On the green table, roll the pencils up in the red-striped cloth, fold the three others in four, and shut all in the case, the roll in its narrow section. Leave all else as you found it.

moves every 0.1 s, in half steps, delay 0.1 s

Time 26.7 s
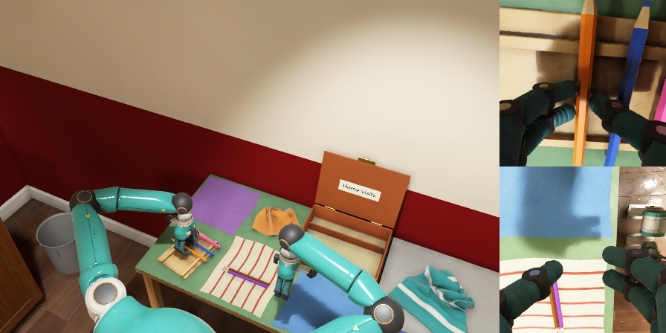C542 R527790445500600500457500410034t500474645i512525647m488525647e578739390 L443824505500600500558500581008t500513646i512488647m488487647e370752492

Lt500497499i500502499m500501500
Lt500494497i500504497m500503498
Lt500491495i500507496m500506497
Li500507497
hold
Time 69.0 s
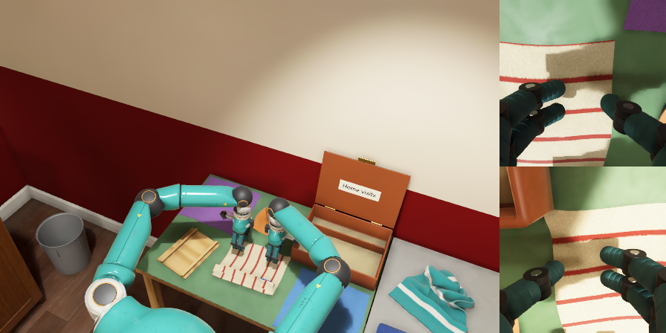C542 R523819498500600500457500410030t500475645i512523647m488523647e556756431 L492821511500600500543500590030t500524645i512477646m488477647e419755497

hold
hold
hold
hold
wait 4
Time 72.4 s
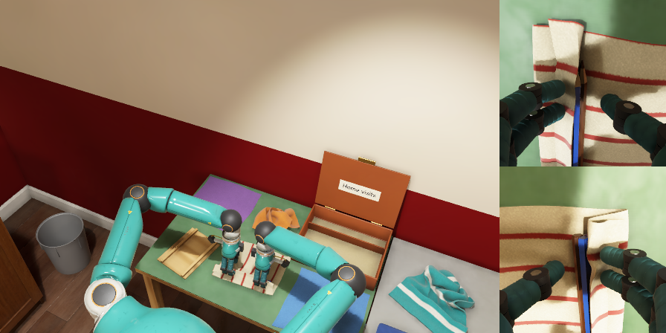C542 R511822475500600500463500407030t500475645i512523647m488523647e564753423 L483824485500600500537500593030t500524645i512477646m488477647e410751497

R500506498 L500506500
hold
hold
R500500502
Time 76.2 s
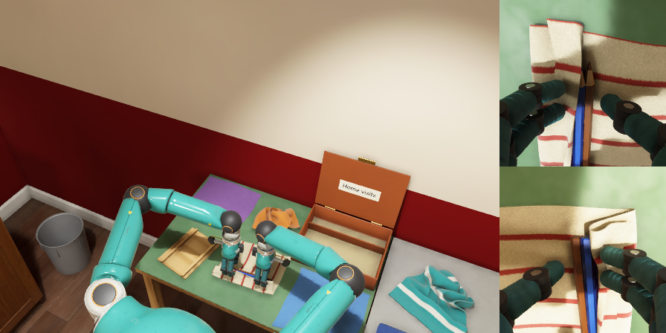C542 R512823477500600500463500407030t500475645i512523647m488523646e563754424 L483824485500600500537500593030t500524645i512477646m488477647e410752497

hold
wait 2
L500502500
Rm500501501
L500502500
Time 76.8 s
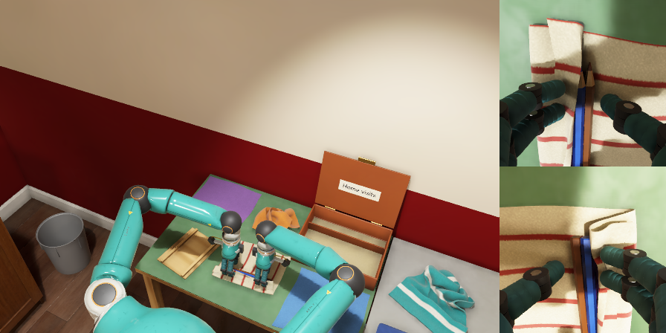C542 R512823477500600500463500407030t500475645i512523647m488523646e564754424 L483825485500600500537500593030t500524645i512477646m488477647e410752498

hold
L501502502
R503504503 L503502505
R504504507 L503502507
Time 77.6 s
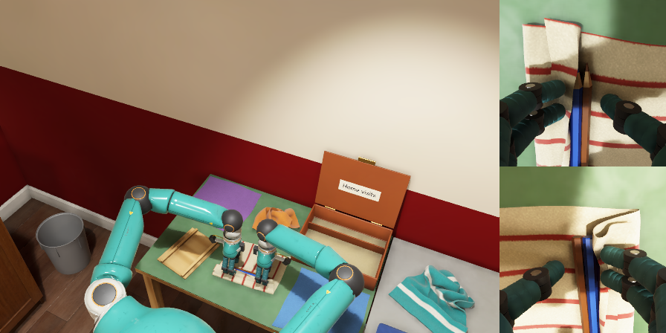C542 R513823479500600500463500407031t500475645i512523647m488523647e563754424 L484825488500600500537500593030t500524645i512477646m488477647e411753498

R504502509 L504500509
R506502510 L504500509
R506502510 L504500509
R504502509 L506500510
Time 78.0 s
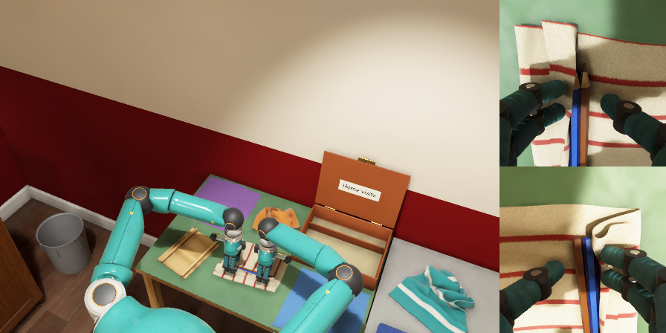C542 R514823481500600500463500407031t500475645i512523647m488524647e563755425 L485825490500600500537500593030t500524645i512477646m488477647e412753498

R504502509 L506500510
R504502509m500499500 L504500507
R503500507 L503500507
R501500504m500499499 L503500505
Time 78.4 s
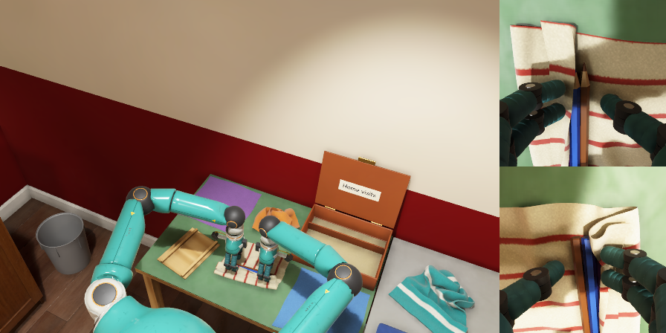C542 R515823482500600500463500407031t500475645i512523647m488524647e562755425 L486825491500600500537500593030t500524645i512477646m488477647e412753498

R501502504 L501500504
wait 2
R500500500
hold
Rt500504500i500496500m500497500 Lt500496500i500504500m500504500
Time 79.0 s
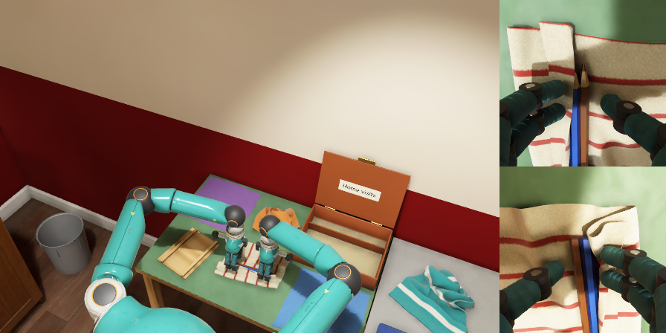C542 R515823483500600500463500407031t500475645i512523647m488523646e562755426 L486825492500600500537500593030t500524645i512477646m488477647e412753498

R500496500t500505500i500495500m500496500 L500496498t500495500m500505500
R500490498i500495500 L500492498i500505500m500505500
R499486498t500504500i500495500m500496500 L500486498t500495500i500505500m500505500
R497484497t500504500i500495500m500496500 L499482496t500495500i500505500m500505500
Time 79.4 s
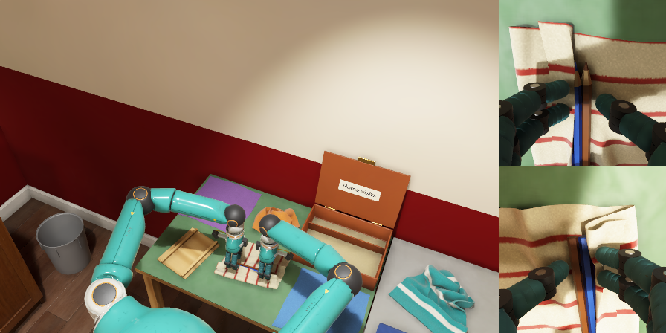C542 R515821482500600500463500407021t500480645i512518647m488519646e562754425 L486823491500600500537500593019t500519645i512482646m488482647e412753497

R496484493500498500500t500504500i500495500m500496500 L496484491t500495500i500505500m500505500
R495486488t500504500i500495500m500496500 L495488486500498500500t500495500i500505500m500505500
R493492486500496500500t500504500i500495500m500496500 L493492484500496500500t500495500i500505500m500505500
R492496484500496500500t500504500i500496500m500496500e503490495 L492496484500494500500t500499500i500501500m500501500e495486497
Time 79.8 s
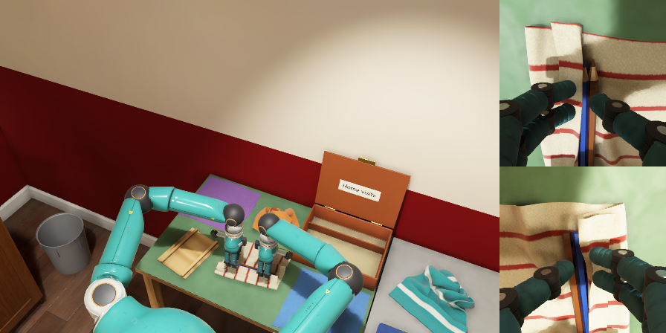C542 R513819480500600500465500406011t500485645i512512647m488515646e563753424 L485820489500600500535500594008t500513645i512488647m488488647e411751497

R492500482500496500500t500504500m500496500e504490493 L490500483500494500500t500495498i500504498m500505498
R492500482500496500500m500496500 L492500482500496500500t500499500i500502500m500502500
R493504484500496500500t500503499i500496499m500498500 L493504484t500495499i500503499m500504499
R495506488t500501500i500499500m500498500 L495506488500498500500t500492497i500506498m500506498
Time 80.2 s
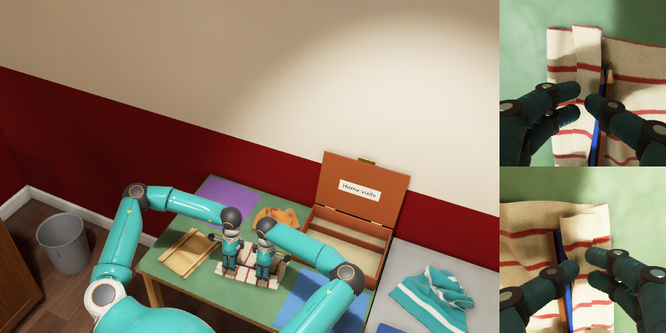C542 R512819476500600501468501405004t500489645i512509647m488511646e564752423 L483820485500600500532500595002t500510645i512490646m488491646e410749497

R496508493t500503499i500497499m500498499 L496510493t500488495i500509497m500509496
R497506497t500500501i500501500m500499500 L497508495t500503501i500499501m500498501
R499504498
Rm500500501 Li500496502
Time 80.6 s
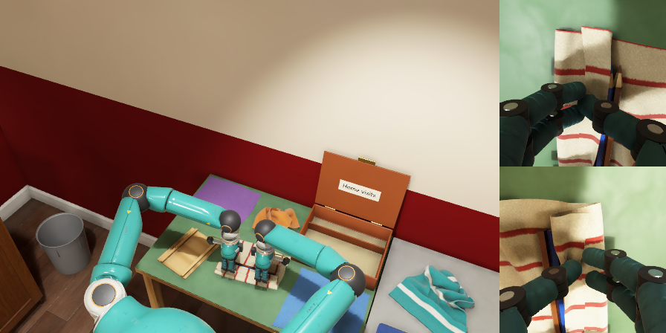C542 R511820475500600501468501405002t500490645i512508646m488510646e564752423 L483822484500600500532500595000t500507644i512493646m488493646e410750497

hold
Lt500501501
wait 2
R502502500 L500504500
R500506500 L500506500
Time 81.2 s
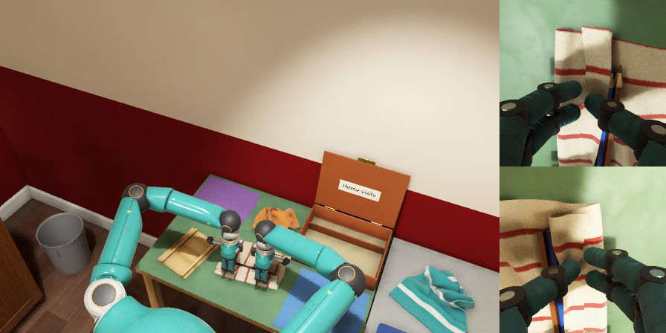C542 R511820475500600501468501405003t500489646i512509646m488510647e564752423 L483822484500600500532500595002t500510646i512491647m488491646e410750497

R500508500 L500508498
R500510500 L500510498
R500512500 L500512498
R500512500 L500512500
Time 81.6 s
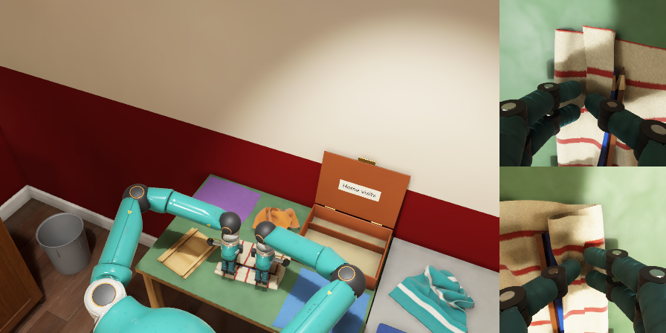C542 R511822475500600501468501405003t500490646i512509646m488510647e564753423 L483824484500600500532500595002t500510646i512491647m488491646e410751497

R500508500 L498508500
L498504500
R500506500t500499500
L500504500
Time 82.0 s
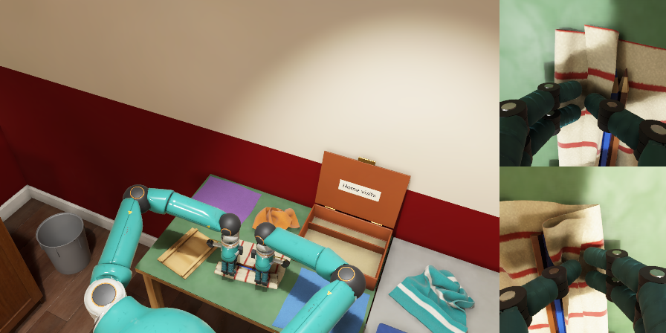C542 R511823475500600501468501405001t500490645i512509646m488509647e564754423 L483825484500600500532500595001t500510646i512491646m488492646e410751497

R500504500 Lm500498501
Ri500501501
Rt500498501 Li500498501
Rm500501500
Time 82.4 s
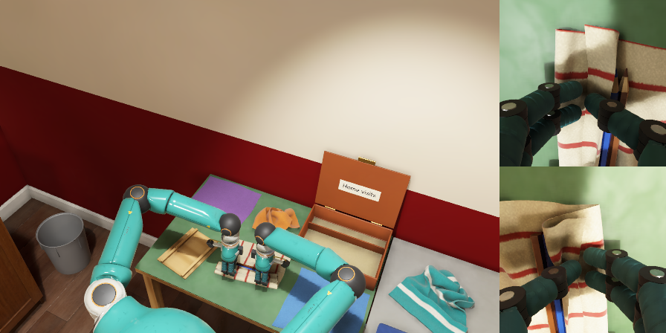C542 R511823475500600501468501405002t500490645i512509646m488509646e564754423 L483825484500600500532500595001t500510646i512491646m488492646e410751497

Lm500497501
Ri500502501
hold
Li500498501m500497502
Rt500498501 Li500497501m500497502
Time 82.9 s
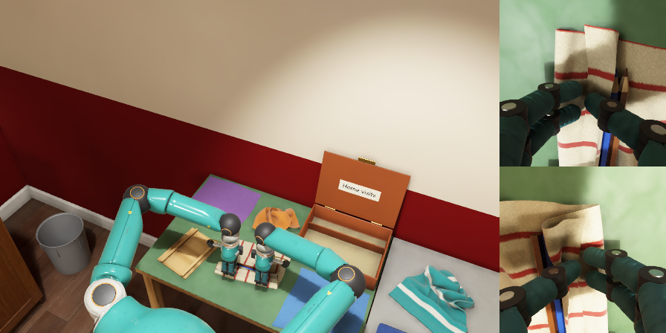C542 R511823475500600501468501405002t500490645i512509646m488510646e564754423 L483825484500600500532500595002t500510646i512491646m488491646e410751497

hold
R500500500i500503501 L500500500m500496502
hold
Li500499500m500496501
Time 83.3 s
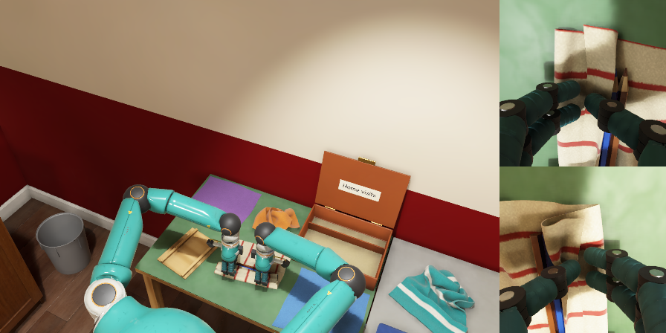C542 R511823475500600501468501405003t500489646i512510647m488510646e564754423 L483825484500600500532500595003t500510646i512489647m488491647e410751497

Rt500498500 L500502500i500501500
R500500500 L500500500
hold
Ri500501500
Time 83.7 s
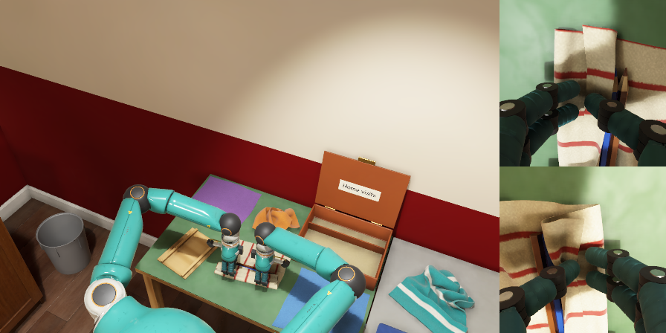C542 R511823475500600501468501405005t500488645i512511647m488510646e564754423 L483825484500600500532500595004t500510646i512490647m488489647e410751497

hold
Rt500498500i500502500m500501500 Lt500501500m500499500
Rt500489500i500509500m500509500 Lt500509500i500492500m500490500
Rt500488500i500508500 Lt500510500i500491500m500488500
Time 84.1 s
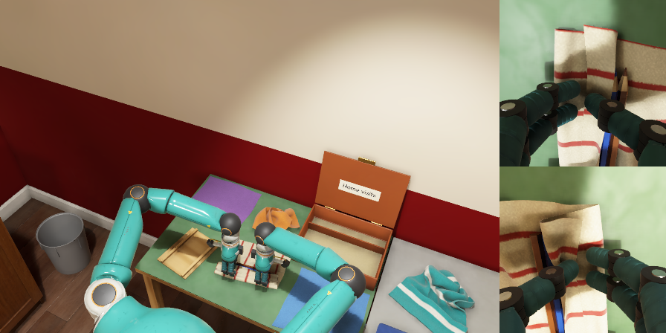C542 R511823475500600501468501405009t500486645i512513647m488511646e564754423 L483825484500600500532500595007t500512646i512489647m488487647e410751497

Rt500488500 Lm500491500
Rt500492500 Lt500505500m500496500
Rt500499500 Lt500503500
Rt500503500 Lt500503500m500500499
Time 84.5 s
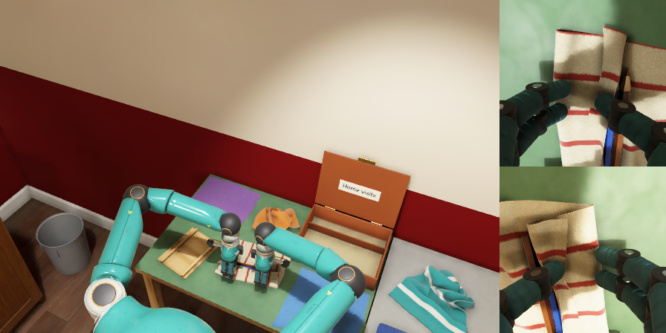C542 R511823475500600501468501405027t500475645i512519647m488518646e564754423 L483825484500600500532500595022t500520645i512482647m488479647e410751497

Rt500505500 Lm500501499
Lm500501500
Lt500499500m500501500
Lt500497499i500503499
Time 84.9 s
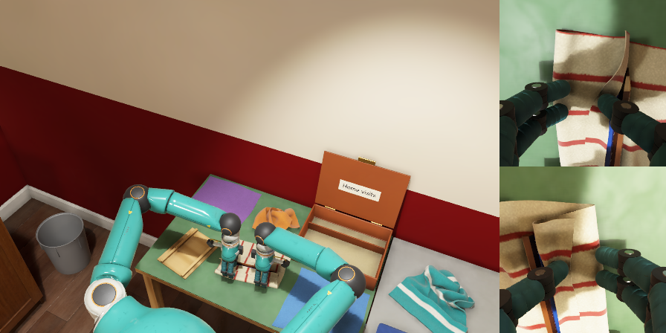C542 R511823475500600501468501405022t500479645i512519647m488519646e564754423 L483825484500600500532500595024t500522645i512481647m488480646e410751497

Lt500494498i500506498m500504499
Lt500493498i500507498m500505499
hold
Lt500498500i500502500
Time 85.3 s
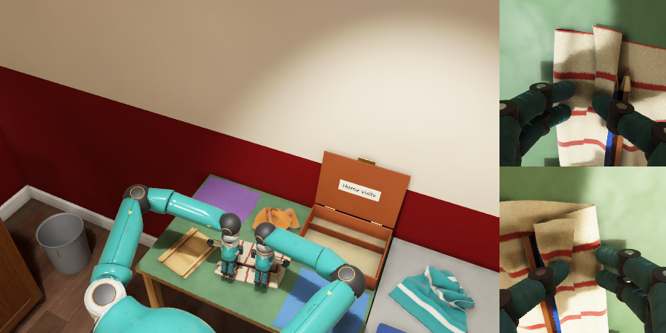C542 R511823475500600501468501405022t500479645i512519647m488519646e564754423 L483825484500600500532500595012t500515643i512487645m488484646e410751497

Lt500505502i500494501m500497501
hold
Li500494501
hold
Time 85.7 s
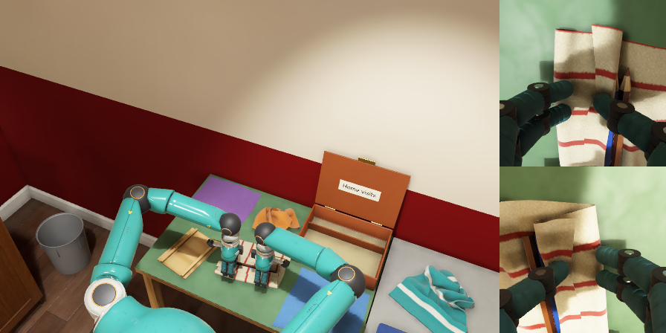C542 R511823475500600501468501405022t500480645i512519647m488519646e564754423 L483825484500600500532500595019t500519645i512482646m488482646e410751497

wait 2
Lt500502500
hold
R500504500 L500504500
R500508500 L500508500t500501501
R500508500 L498510500
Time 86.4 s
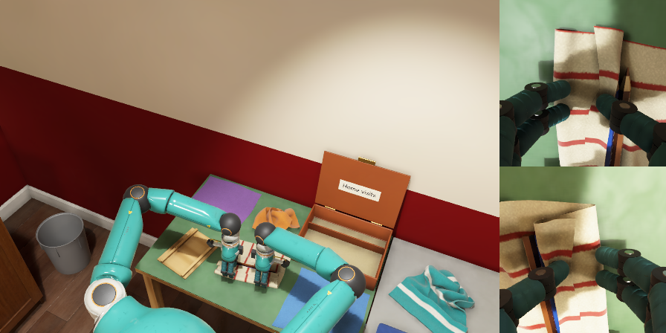C542 R511823475500600501468501405022t500480645i512519647m488519646e564754423 L483825484500600500532500595021t500520645i512482646m488482646e410751497

hold
R499506498 L498508500i500499501
R497506493t500500501 L497508495
R495506486 L496510493500502502500m500498501
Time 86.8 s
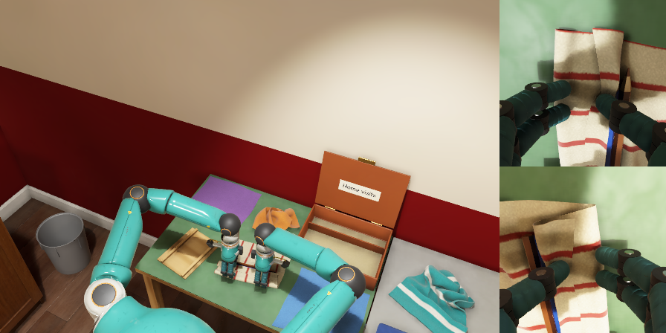C542 R511823475501600501468501405022t500480645i512519647m488519646e564754423 L483825483500600501532499595021t500520646i512482646m488482646e410751497

R492506482498502501500 L495510488498504501500i500498501
R490508481498504501500 L491508486498504501500
R490508481498504501500 L491508486500504500500i500497501
R491508479498504500500t500502500 L493508486500504500500
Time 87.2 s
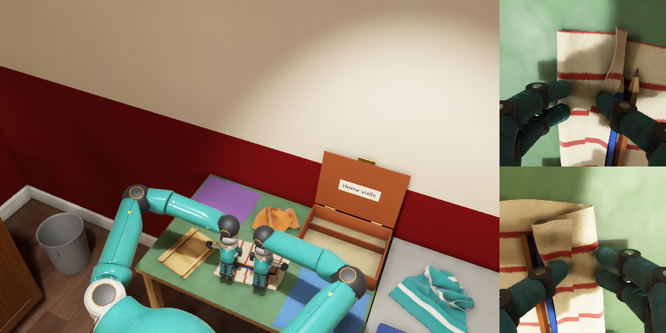C542 R510823472500600502466502406023t500479646i512519647m488519646e565754422 L481825481500600500534500594023t500521646i512481647m488481647e409751497

R491508479498504500500 L493508486498504501500t500499500i500499500m500501500
R491508479498504501500 L493508486498504501500i500501499
R491508479 L493508484498504501500t500498500
R491508477496502501500 L493508484498504501500
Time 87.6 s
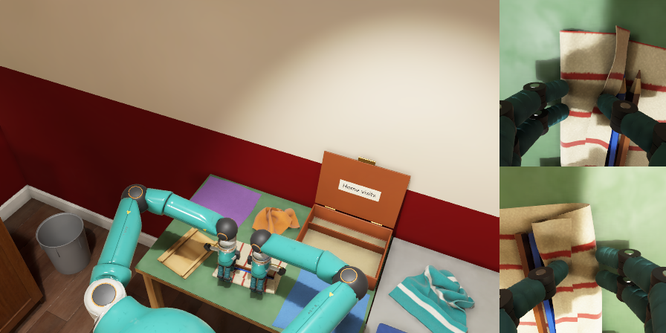C542 R508823468501600502463502407023t500479646i512519647m488519646e566753421 L480825479500600501536499593023t500522646i512480647m488481647e409751497

R491506479496504501500t500502500 L491508486498504501500t500498500
R491508479t500503500 L493508486498504501500t500498500
R492508482498502501500 L493508488
R493506484498502501500 L495508488498502501500t500498500
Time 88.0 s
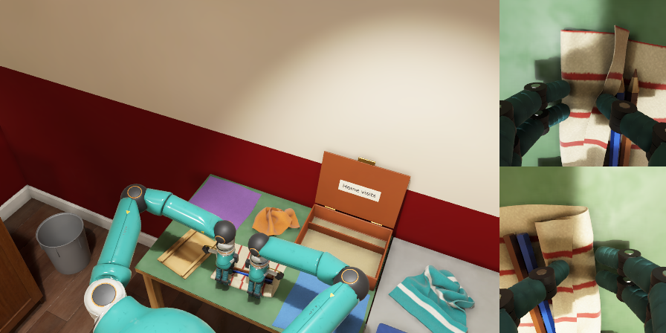C542 R506823464501600501461502408021t500480646i512519647m488519646e566753421 L479825476500600501539499592022t500521646i512481646m488481647e408751497

R495506488 L496508493
L497508495498502501500
Rt500501500e495496503
Rt500499500
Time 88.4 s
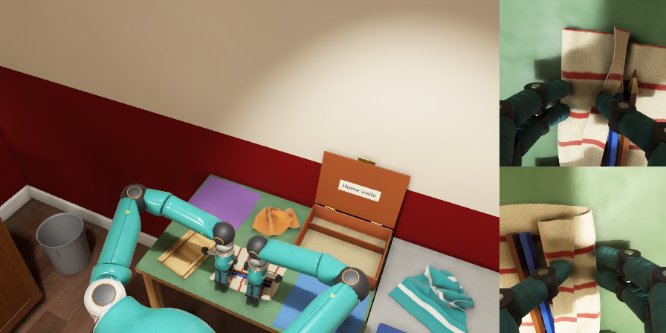C542 R505823463500600501461501408020t500481646i512519647m488519646e566752421 L478825475500600500539499592021t500520646i512481646m488481647e408751497

hold
hold
hold
R500498498i500499500 L499500498t500506500i500493500m500493500
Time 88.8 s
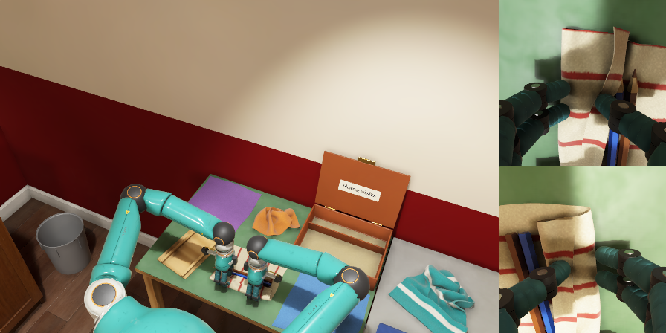C542 R505823463500600501461501408021t500481645i512519647m488519646e566752421 L478825475500600500540500592021t500520646i512481646m488481647e408751497

R500488500t500505499i500495499m500496499 L499490498t500517500i500485501m500485500
R501476502t500503500i500496500m500497500 L500478500t500528499i500478500m500477500
R504468507500502500500t500505499i500496499m500496499 L501468502t500529499i500474500m500473499
R508472518t500510496i500492497m500492497 L504472501t500522500i500477500m500477500
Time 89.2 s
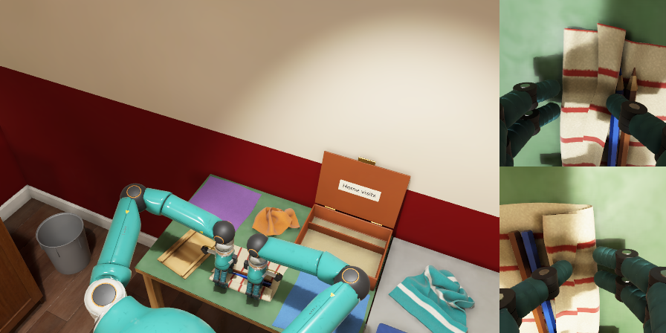C542 R505820463500600500461501408015t500484645i512515647m488516646e566750420 L478822474500600500540500592057t500539646i512465647m488465647e408749497

R510480527t500502500i500498500m500499500 L508482502t500511500
R513490534t500504499i500496499m500497500 L508492502
R514498536500502500500t500495503i500504502m500503502 L506496501
R514500536 L506496501m500499499
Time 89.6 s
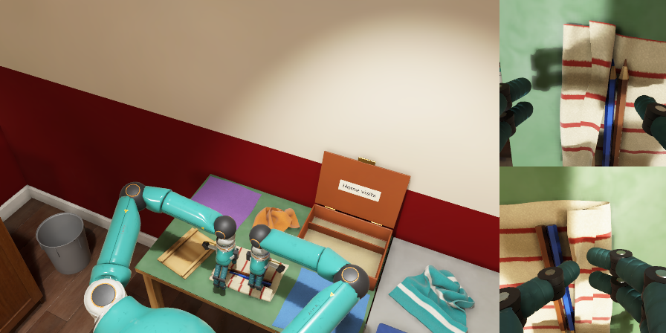C542 R508816469500600500460500408006t500489644i512511646m488513645e565750421 L480818475500600499540501592090t500555645i512447647m488447647e409748497

R514500536 L506496501
R514500536500502498500e489498512 L508498502
R514500536t500499500e489500512 L508500500
R514500538e489502512 L508502500
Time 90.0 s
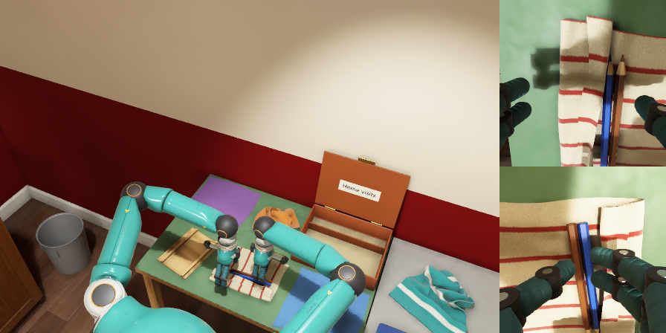C542 R511816477500600500459500409013t500485646i512515647m488514646e562751424 L481818475500600500540500592091t500555645i512446647m488446646e410748496

R514502536500502500500e489502512 L508500500
R514498538 L510498500
R510500537 L510500500
R503506538 L511504498
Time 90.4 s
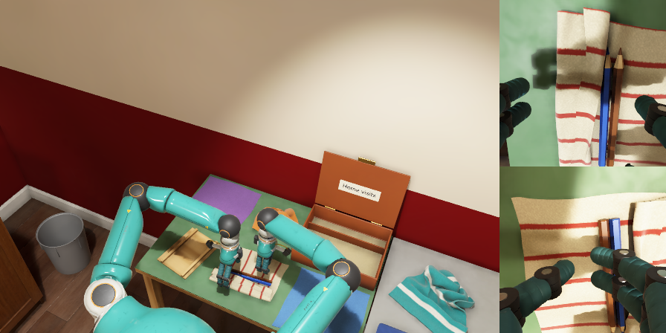C542 R514816485500600500458500409013t500484646i512515647m488514646e559752427 L483818475500600500540500592091t500555645i512446647m488446646e412748496

R496508536 L515504497
R488510534 L517504498
R482512533 L517506498
R480512530 L517506496
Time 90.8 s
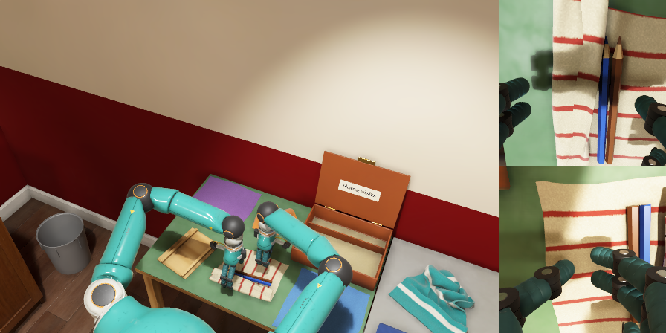C542 R512817493500600500458500409013t500484646i512515647m488515646e554754433 L486818475500600500540501592091t500555645i512446647m488446646e416749496

R480512530 L520506494e520496494
R481512528 L518506494
R484512525 L515506495
R488508518 L511504498
